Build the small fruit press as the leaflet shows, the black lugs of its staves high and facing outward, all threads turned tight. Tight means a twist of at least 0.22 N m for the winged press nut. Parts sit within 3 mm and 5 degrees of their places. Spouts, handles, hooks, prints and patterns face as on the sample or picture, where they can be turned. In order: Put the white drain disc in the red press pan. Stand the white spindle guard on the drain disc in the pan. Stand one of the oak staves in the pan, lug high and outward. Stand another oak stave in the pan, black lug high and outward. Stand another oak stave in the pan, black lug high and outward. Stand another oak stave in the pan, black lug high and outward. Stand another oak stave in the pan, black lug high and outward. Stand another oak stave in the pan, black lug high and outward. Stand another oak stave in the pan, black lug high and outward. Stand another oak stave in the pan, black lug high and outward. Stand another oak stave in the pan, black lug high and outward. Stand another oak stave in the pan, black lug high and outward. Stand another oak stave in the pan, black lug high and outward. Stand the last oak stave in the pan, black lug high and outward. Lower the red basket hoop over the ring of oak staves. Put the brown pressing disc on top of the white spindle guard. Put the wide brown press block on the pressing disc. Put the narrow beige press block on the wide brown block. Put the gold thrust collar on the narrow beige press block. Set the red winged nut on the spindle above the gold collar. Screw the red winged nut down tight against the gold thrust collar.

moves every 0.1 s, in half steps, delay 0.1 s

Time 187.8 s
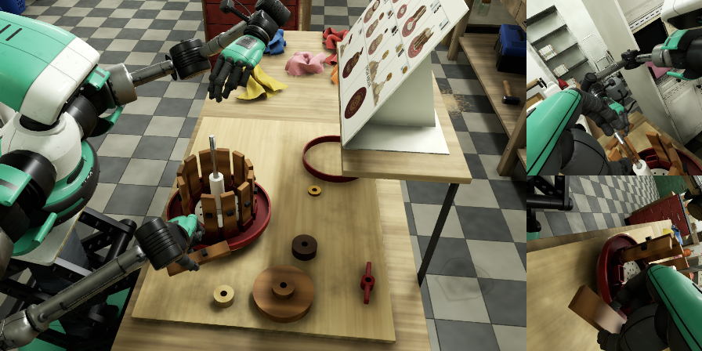C541 R464676391537592516462499593014t515526625i515566625m507544565r491541558l479541553e389650323 L477627460466589468535543583034t515478624i523429626m506428626r490460566l479461559e451644534

R482414540518464458500t501520494i503480494m500501498r499501499l500501499 L473476455483516492500
R487428568518464458500t502523493i503479493 L473476457481516492500
R491440585518464458500t502525492i503477492r499501499l500501499 L471474457481516492500
R489444590518464458500r500501499e525486507 L474476461483516494500e507494475
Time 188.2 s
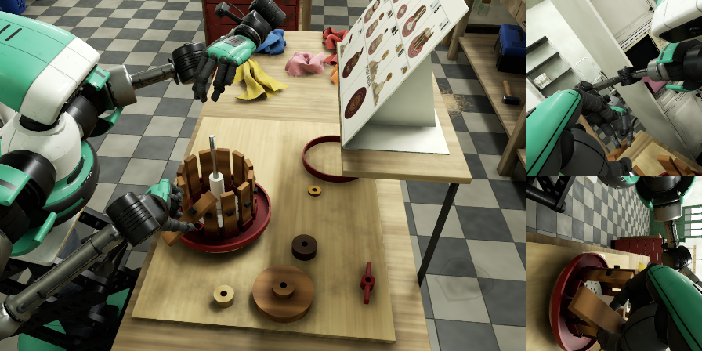C541 R461657404556571542437504578014t515526624i515565625m507545563r490542557l478542551e387649323 L471621450468586460549551571034t515478624i523429626m506428626r490460566l479461559e453645527

R489440586518464458500 L476480462485514493500
R490436577518464458500 L478488466487512493500
R491440569516466460500 L481496472491508495500
R493450553515474468500 L488508481496504498500e507520485
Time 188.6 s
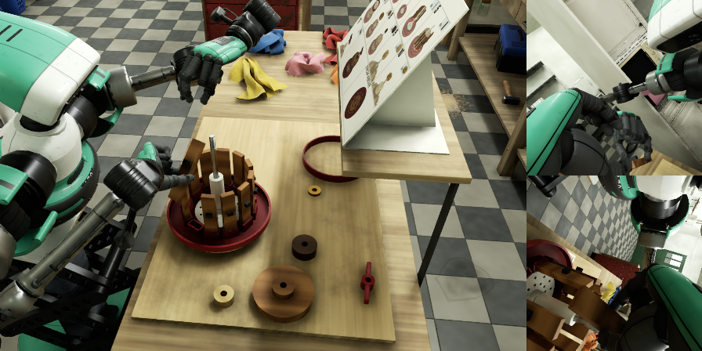C541 R459644421561548564422518561014t514527624i515565625m507545563r490543556l478542551e394646325 L466618442468584456557554562034t515478624i523429626m506428626r490460566l479461559e455644522

R496462539512482477500 L491512489e505522491
R498480520507490487500 L495510494e503518494
R499492506t502517496i503483495 Le500504500
Rt501511498i502488497r500501500
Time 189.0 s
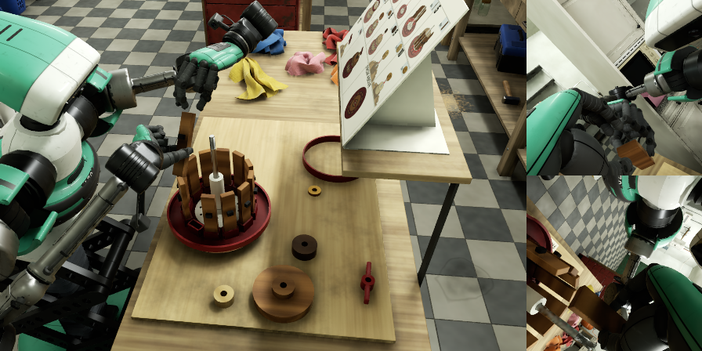C541 R458639427559538571420523555014t514527624i515565625m507545563r490543556l478542551e397646326 L465620441468583455557555561034t515478624i523429626m506428626r490460566l479461559e455647521

hold
Rt501512497 L500500498498500500500t500496500i500504500m500504500
L497510494496502500500t500494500i500506500m500506500
L495520488494502503500i500506500m500506500
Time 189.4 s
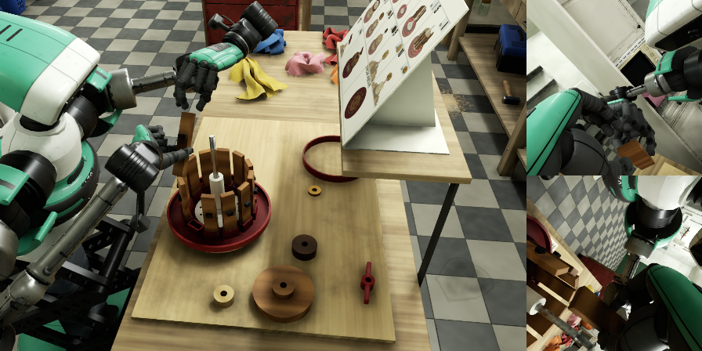C541 R458638427559538571420523555015t514526625i515566625m507545563r490543556l478542551e397646326 L465620441468583455557555560030t515476624i523431626m506430626r490460566l479461559e455647521

L493526487t500495500i500506500m500506500
L491524487t500496500i500506500m500506500
L491520489t500496500i500506500m500506500
L491514491t500496500i500507499m500506499
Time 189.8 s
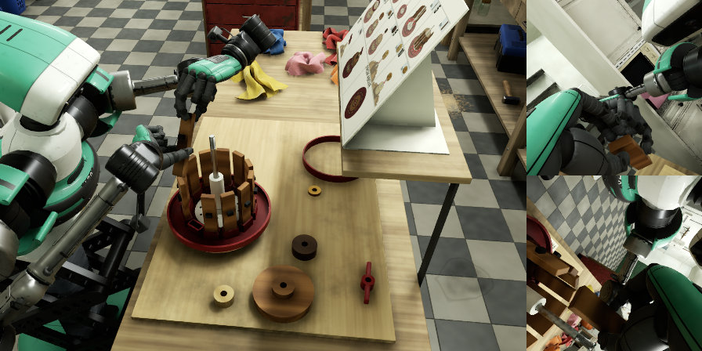C541 R458639427559538571420523555014t515526625i515566625m507545563r490543556l478542551e397646326 L464625438466582453557557559016t515470624i523438626m506438626r490460566l479461559e456652522

L495508494t500495500i500507499m500506499
Lt500495500i500506500m500506500
Lt500500499i500499500m500503500
Lt501493498i499502499m500502499
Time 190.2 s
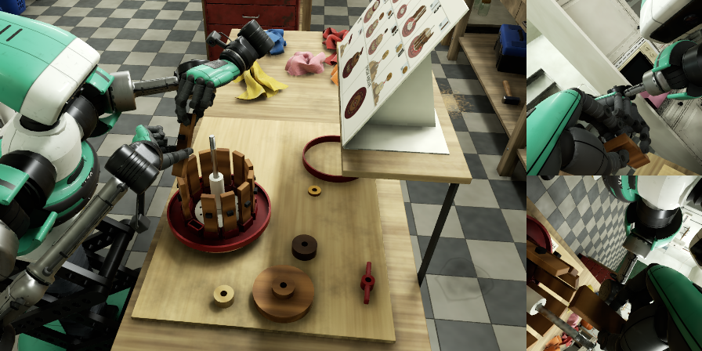C541 R458639427559538571420523555014t515526625i515566625m507545563r490543556l478542551e397646326 L463627437466582453557557559009t515468625i524444626m507444626r490460566l479461559e456653522

Lt501486496i499505498m499504497r500500497l500500498
Lt502482494i499507497m499506496
Li499508497r500500497l501500497
Lt502484495i498509497m500508497r500500497
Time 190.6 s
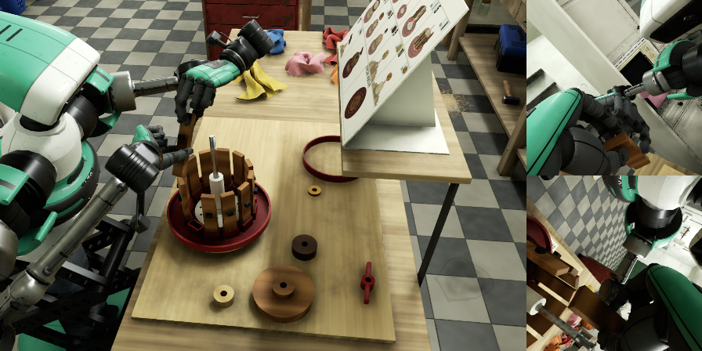C541 R458639427559538571420523555014t515526625i515566625m507545563r490543556l478542551e397646326 L463627437466582453557557559007t515466624i524444625m506443625r490460563l479461557e456653522

Rt500509498i501491498 Lm500508496l501499498
Rt500503499i500497499 Lt501484495r500500497l500500498
R500498500t500499500i500501500
Rt500499500i500501500 Lr500499497l500500498
R498496498t500498500i500502500
R484488486t500498500i500502500 Lr500499498l500499498
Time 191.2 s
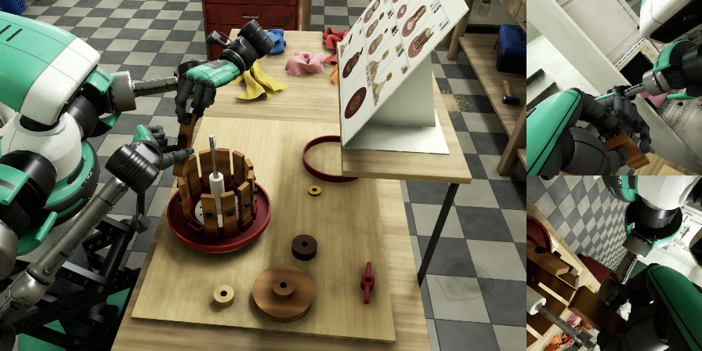C541 R458638427559538571420523555017t515524625i515567626m507545563r490543556l478542551e397646326 L463627437466582453557557559007t515466624i523444626m507444625r490460559l479461554e456653522

R474478466500500502500t500495500i500506500m500499502r500499501l500499501 L498500498
R476470440499508512500t500493500i500508500m500499505r500500503 L497500490502500500500m499508497r500499498l500499498
R486468421499516524500t500495500m500498507r500499505l500499504 L496502478506500497500
R500468407498524534500m500499507r500497505l500499503 L497504468510500497500
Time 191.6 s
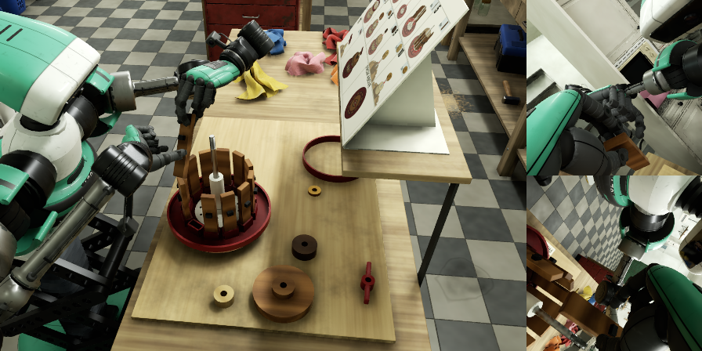C541 R455635420559540570420520556024t515520625i515573626m507544565r490543557l478541551e392646325 L463627436466582454557557559007t515466624i523444626m507444625r490459557l478460552e456653521

R514472402498528542500m499500506r500498506l501499506 L496506462514500497500m499508496r499498499l500499499
R520474399499532546500e488492501 L495508454516500496500
R522476399497532549500l501499504e494488503 L495510450517500494500
R522476401497532549500m500500501r500500502l500500502 L494514446519498494500
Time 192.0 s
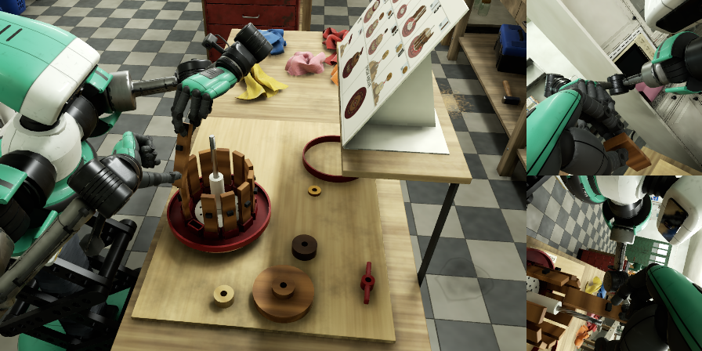C541 R456629400558557558429499571028t515517625i515576626m506543573r490540564l479540557e387646324 L462629429468586461559550564007t515466624i523444626m506444626r490457556l478458551e457649515

R525480407497532547500 L494522446521498494500
R526486419497532547500l500500501 L495526448521498494500e497470456
R527492435497532547500m500500501 L495532450521500492500
R529498453497534547500 L495534454521498492500
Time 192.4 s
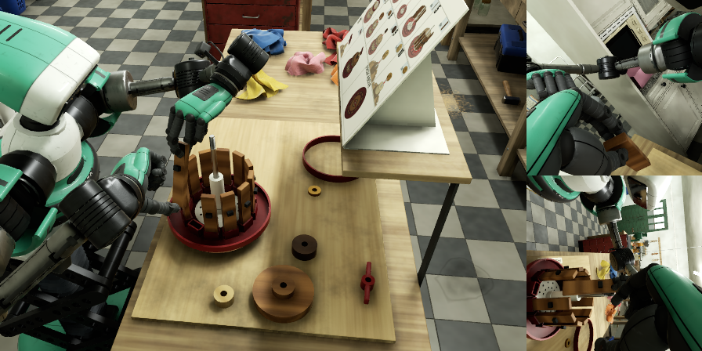C541 R460626380547576546450480584028t515517625i515577626m506543574r490540566l479539559e389643324 L461633418472593475560538571007t515466624i523444626m506444625r490457555l478458550e457643505

R531504465497534547500 L496538458521498494500
R533508470497532547500 L496542460521498494500
R533508470497532547500e526482513 L496544462523500492500
R531508473497532547500e528478515 L497546468523500492500
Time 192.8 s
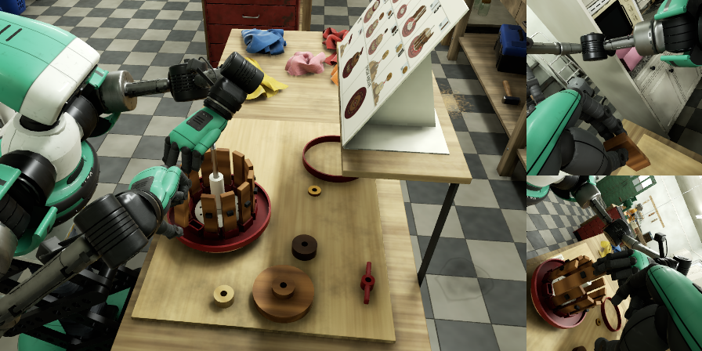C541 R466627371528589535480469593028t515517625i515577626m506543574r490540566l479539560e395641327 L460642409476597490561523576007t515466624i523444626m506444625r490457555l478458550e455640495

R530510475497532547500e528480517 L496544480523498494500e491482471
R535520488497532547500 L501538508521498494500e496482498
R537522504497532545500 L506522536515498494500e503486526
R537530524497532545500 L506510554510500497500e507498544
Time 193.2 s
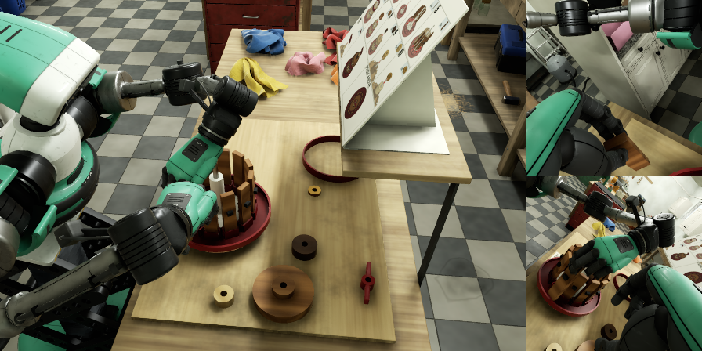C541 R472630365504595530513470594028t515517625i515577626m506543574r490540566l479539560e401637330 L460651406481598506561507579007t515466624i523444626m506444625r490457555l478458550e454637490

R538538536497532547500 L504504558e509504547
R540540538499532546500 L506500554504500500500
R538542538499532544500 L505504548
R536542536498530542500 L504512534
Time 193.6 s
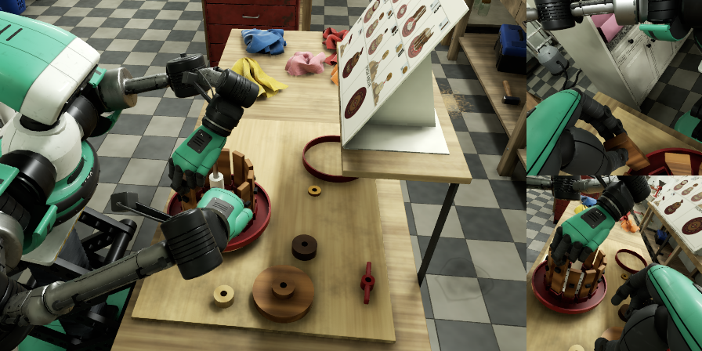C541 R479637371478593531543481588028t515517625i515577626m506543574r490540566l479539560e408636334 L462653418483598511561502579007t515466624i523444626m506444625r490457555l478458550e455637499

R534538535498528540500 L500520522
R527530527499522532500 L499524510
R520522520499516524500 L500520504
R509510511499510512500 L498512500
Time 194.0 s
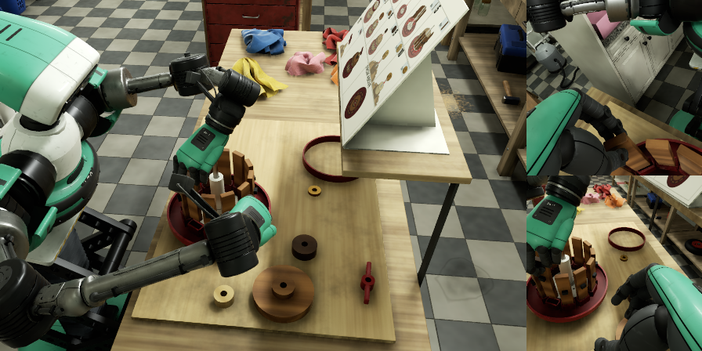C541 R485645379459584536562497578028t515517625i515577626m506543574r490540566l479539560e414636337 L462656423483598512561501579007t515466624i523444626m506444625r490457555l478458550e456640505

hold
hold
hold
hold
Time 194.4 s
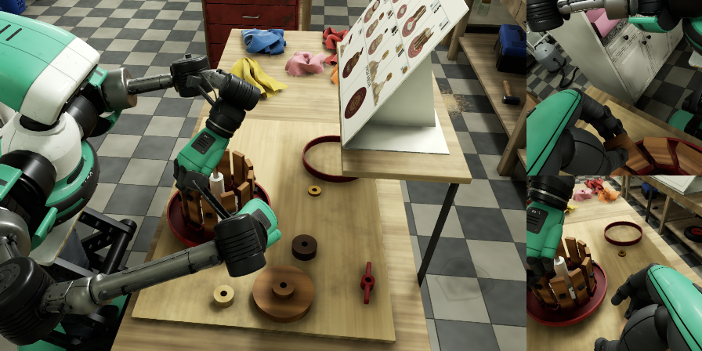C541 R487646380456582538566501575028t515517625i515577626m506543574r490540566l479539560e415637338 L462658423483598512561501579007t515466624i523444626m506444625r490457555l478458550e456641505

R500500500
L500500498
L498504496
L496508496
L496510498
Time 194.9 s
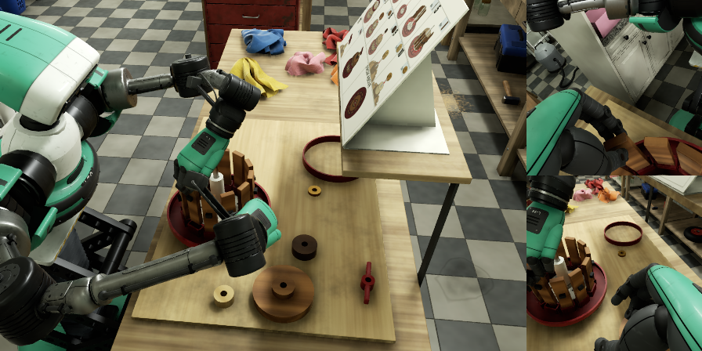C541 R487646380456582537566501575028t515517625i515577626m506543574r490540566l479539560e415637338 L462658422483598512561501579007t515466624i523444626m506444625r490457555l478458550e456641505

L498510500
L498510500
L498510500
L500510500
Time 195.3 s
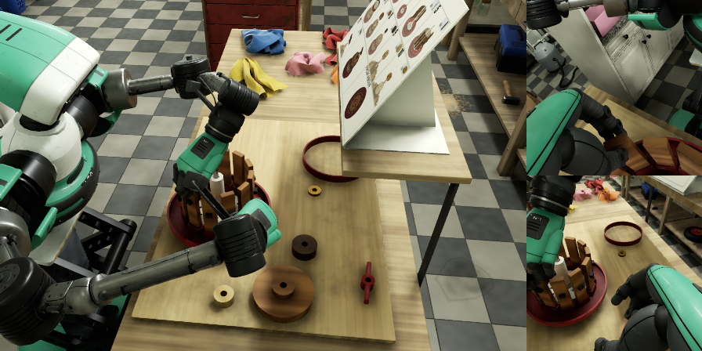C541 R487646380456582537566501575028t515517625i515577626m506543574r490540566l479539560e415637338 L462661422483598512561501579007t515466624i523444626m506444625r490457555l478458550e456643505

L500510500
L500510500e500498504
L498508500
L500508500
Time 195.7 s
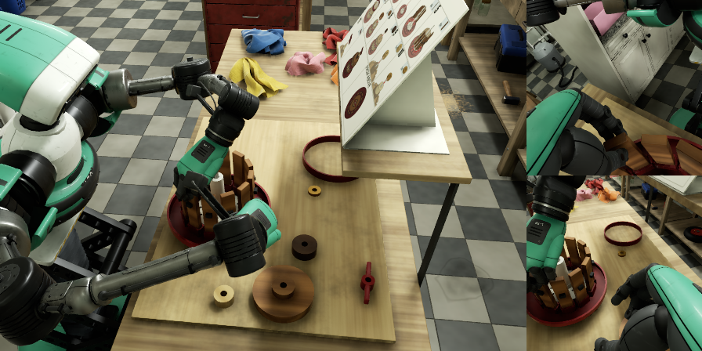C541 R487646380456582537566501575028t515517625i515577626m506543574r490540566l479539560e415637338 L462663422483598512561501579007t515466624i523444626m506444625r490457555l478458550e457643506

L498508500
L498510500
L498510500
L500510500
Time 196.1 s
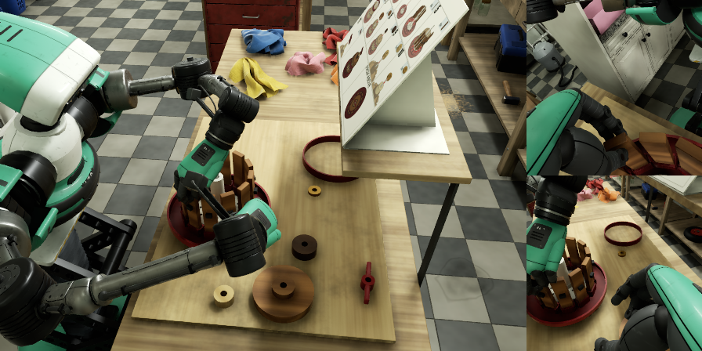C541 R487646380456582537566501575028t515517625i515577626m506543574r490540566l479539560e415637338 L461665422483598512561501579007t515466624i523444626m506444625r490457555l478458550e457644506

L500508500
hold
hold
hold
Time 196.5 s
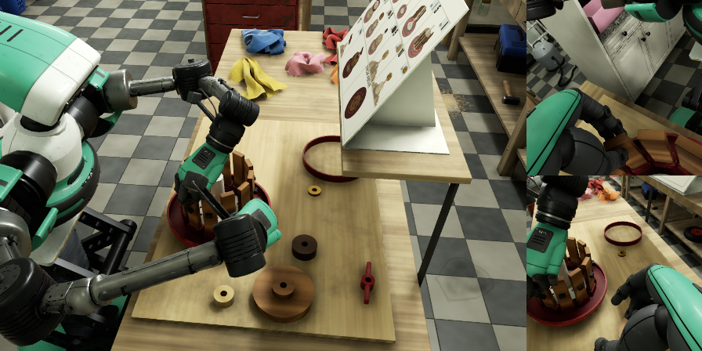C541 R487646380456582537566501575028t515517625i515577626m506543574r490540566l479539560e415637338 L461667422483598512561501579007t515466624i523444626m506444625r490457555l478458550e457645507

Lt501492498i499505498m500504498
L500496500t500499500i500501500m500501500
Lt500501500i500499500m500499500
Lt500501500i500498500m500498500
L498494500t500502500i500497500m500498500
L498486502t500502500i500497500m500497500
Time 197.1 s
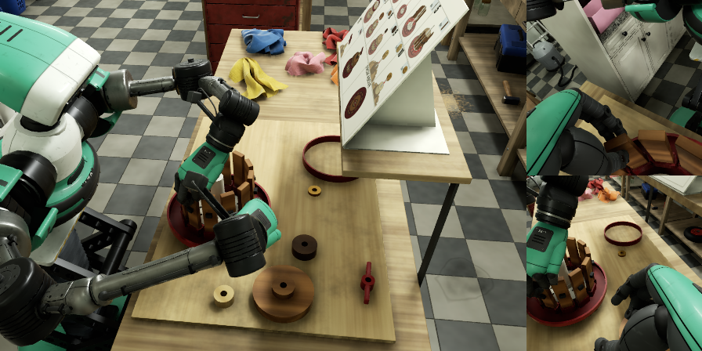C541 R487646380456582537566501575028t515517625i515577626m506543574r490540566l479539560e415637338 L462666422483598512561501579011t515468625i524443626m506442626r490457555l478458550e457645507

L500474502t500507500i500491500m500491500r500502504l501501503
L500464500t500507500i500490500m500490500r500501504l500501503
L495460492r500502507l501502506
L491464487502498500500r500500504l500501503
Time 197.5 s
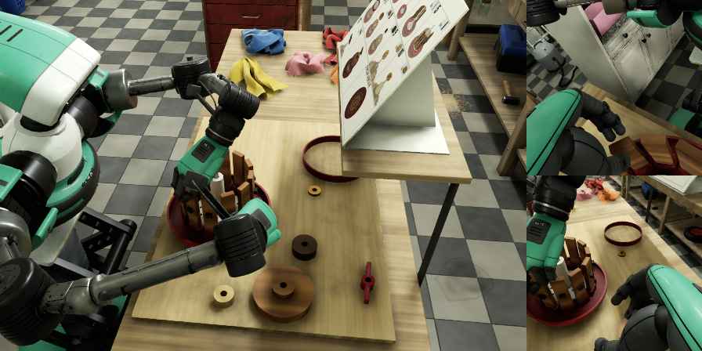C541 R487646380456582537566501575028t515517625i515577626m506543574r490540566l479539560e415637338 L462662422483598512561501579024t514474625i524435626m506434626r490458558l478459553e457643506

L486478481r500500503
L484492480r500500502l500500502e498488482
L490500485r500500502e499492488
L495500494r500500502
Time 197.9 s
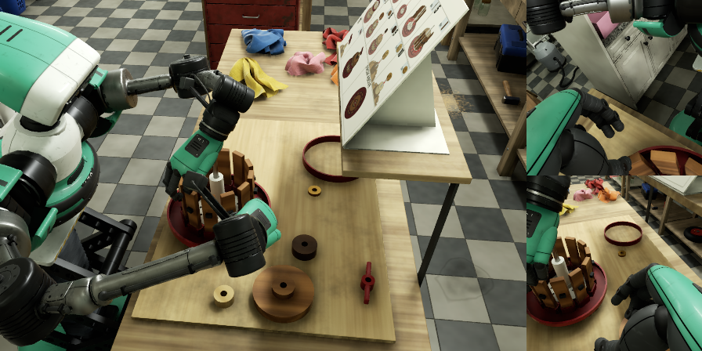C541 R487646380456582537566501575028t515517625i515577626m506543574r490540566l479539560e415637338 L459657419483598513560501580030t514476625i524431626m506431626r490458563l478460556e456640502

Ll501500502
Lr500501501
hold
Lt501503500i500494501m500503497
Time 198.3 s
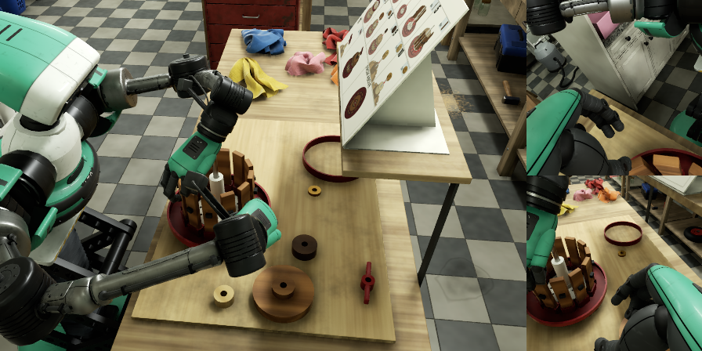C541 R487646380456582537566501575028t515517625i515577626m506543574r490540566l479539560e415637338 L459657418483598512560501580030t514476625i524431626m506431626r490459565l479460559e456639502

Lt500514502i497482502m499517486
Lt500527500i496471500m499522470r500500501
Lt500531498i493471497m500521460
Lt501523497i494481496m501508468
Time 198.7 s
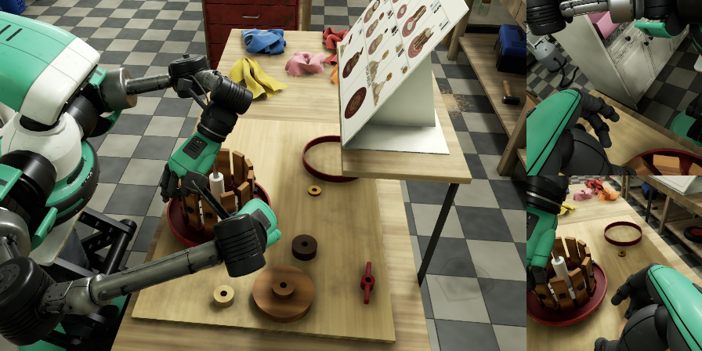C541 R487646380456582537566501575028t515517625i515577626m506543574r490540566l479539560e415637338 L459657418483598512560501580050t514495626i521408627m505451603r490459566l479460559e456639502

Lm501501481
Lm500500491
Lm500501495
hold
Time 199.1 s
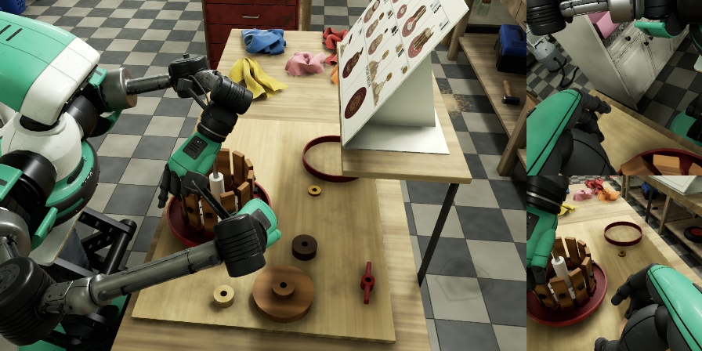C541 R487646380456582537566501575028t515517625i515577626m506543574r490540566l479539560e415637338 L459657418483598512560501580071t515512623i516395624m506456576r490459566l479460559e456639502

hold
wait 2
L486486501
L472470503
L458454506
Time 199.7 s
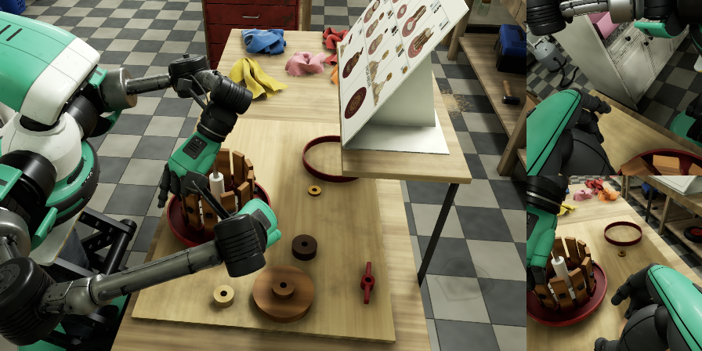C541 R487646380456582537566501575028t515517625i515577626m506543574r490540566l479539560e415637338 L458656418483598512560501580071t515512623i515395624m506457575r490459566l479460559e456639502

L448446507
L445442508e491468511
L448444505498500502500
L458456504
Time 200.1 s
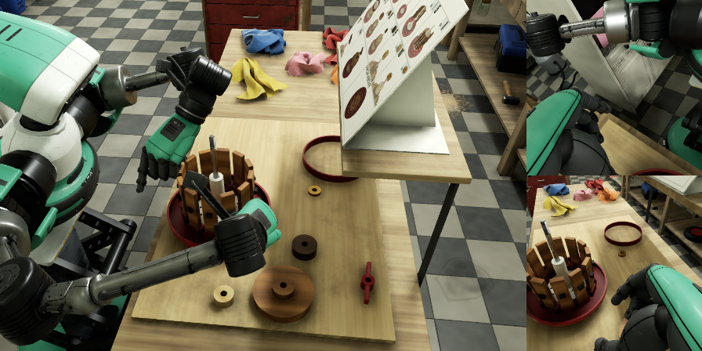C541 R487646380456582538566501575028t515517625i515577626m506543574r490540566l479539560e415637338 L448646419483598512560501580071t515512623i515395624m506457575r490459566l479460559e454634504

L470468503
L484482502
L494494501
hold
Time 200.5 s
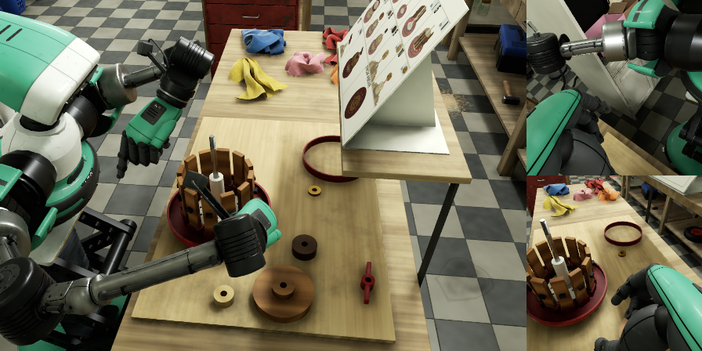C541 R487646380456582537566501575028t515517625i515577626m506543574r490540566l479539560e415637338 L442639420482598512560502580071t515512623i515395624m506457575r490459566l479460559e453631504

hold
hold
B500507500
B500521499
B500538498
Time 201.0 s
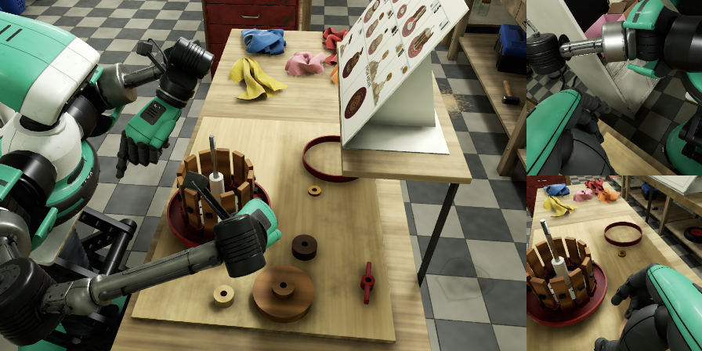C541 R487646380456582538566500575028t515517625i515577626m506543574r490540566l479539560e415637339 L441639420482598512560501580071t515512623i515395624m506457575r490459566l479460559e453631505

B500548498
B500549498
B500540499
B500524499
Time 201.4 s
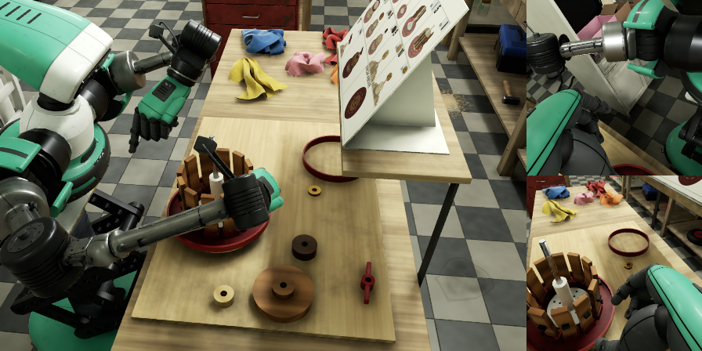C541 R489646401457582537566501575028t515517625i515577626m506543574r490540566l479539560e417637356 L444639442482598511561502579071t515512623i515395624m506457575r490459566l479460559e456631522

hold
hold
hold
hold
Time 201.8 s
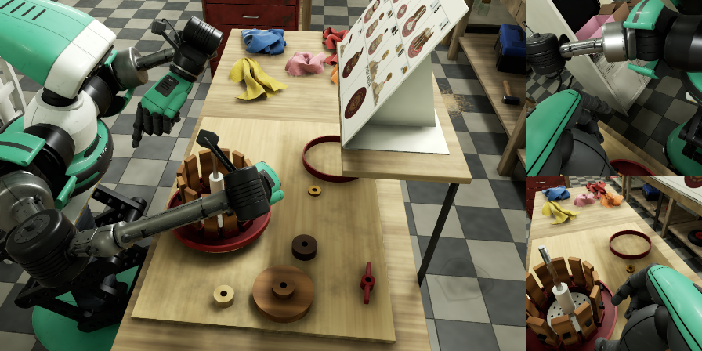C541 R489646402457582538566500575028t515517625i515577626m506543574r490540566l479539560e417637362 L444639443482598512561502579071t515512623i515395624m506457575r490459566l479460559e456631528

hold
hold
hold
hold
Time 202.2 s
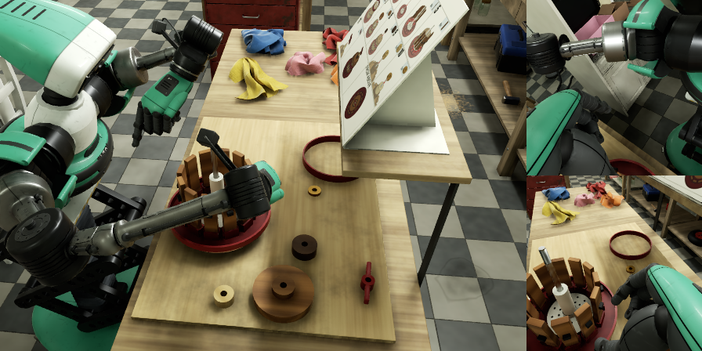C541 R489646404457582538566501575028t515517625i515577626m506543574r490540566l479539560e417637362 L444639444482598512561502579071t515512623i515395624m506457575r490459566l479460559e456631528

hold
hold
hold
hold
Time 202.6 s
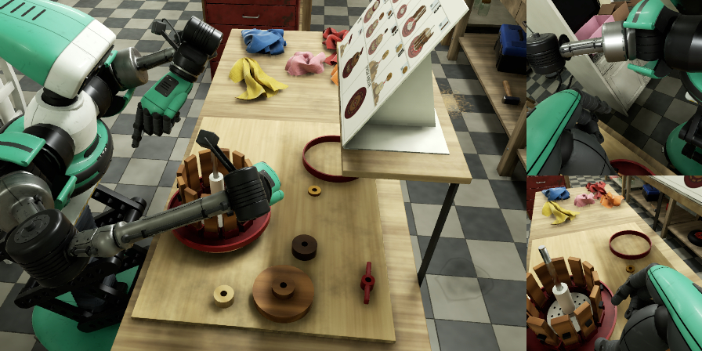C541 R489646403457582538566501575028t515517625i515577626m506543574r490540566l479539560e417637362 L444639444482598512561502579071t515512623i515395624m506457575r490459566l479460559e456631528

hold
R502488504500502500500 L511490509500494500500t500491501i500504501
R509480511500504500500 L526484519500486500500t500486501i500510501
R523492528498510500500 L551500539500472498500t500485501i500512501
R535516542498516498500 L572524554502460498500t499487500i499510500
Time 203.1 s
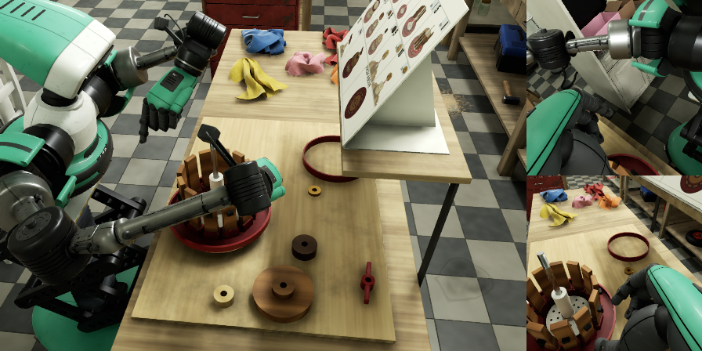C541 R490644405458582539568500573028t515517625i515577626m506543574r490540566l479539560e418636363 L447637446481598511556502583056t516501624i515403626m506457575r490459566l479460559e456631529

R544532551498520498500 L585538563502454498500t499487500i499510499e495520585
R546534553498522498500 L587540563502452498500t500487500i500511500e489516584
R546534553498524498500 L585538563502452496500t500493500i500511500
R546534553498524498500e513500511 L585538563502452496500t500496500i500505500
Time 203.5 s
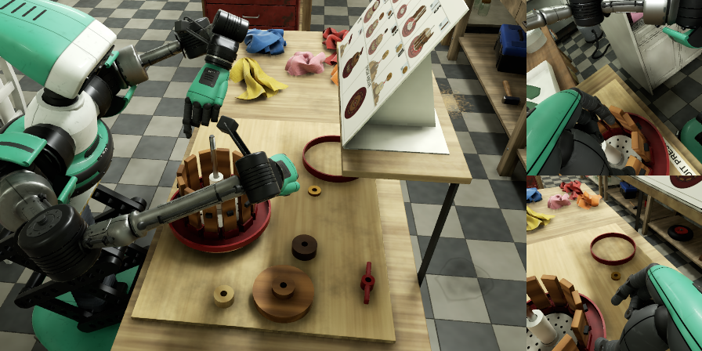C541 R499650415464583543578501563028t515517625i515577626m506543574r490540566l479539560e420637364 L465645458480598505525500597034t515486624i515417625m506457575r490459566l479460559e455634546

R548534555498524498500e514494515 L585538563502452496500t500498500i500505500
R549534557498524498500 L585538563502454498500t500501500i500502500
R548536555498524498500 L585540563504454498500t501495499i501507499m500500498r500500499l500500499
R548536555498524498500 L587538563504452496500t501500500i500501500m500500499r500501500l500501500
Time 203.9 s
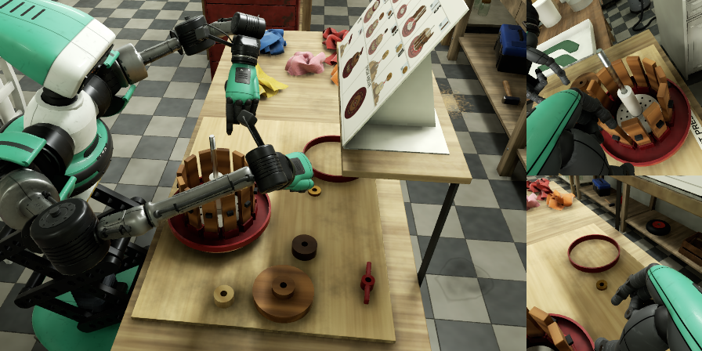C541 R510657427472584547587502549028t515517625i515577626m506543574r490540566l479539560e424637367 L483653471481598500491499600030t515484624i515422625m506457575r490459566l479460559e452638559

R548534555498524498500 L585540563502452496500t500493499i500507499m500500499r500500499
R546534555498524498500 L585538563502452496500t500501500i500498500m500500501r500500501
R546534555498522498500 L585538563502452496500e487506526
R548534555500522498500e526492537 L585538563502452496500e485502524
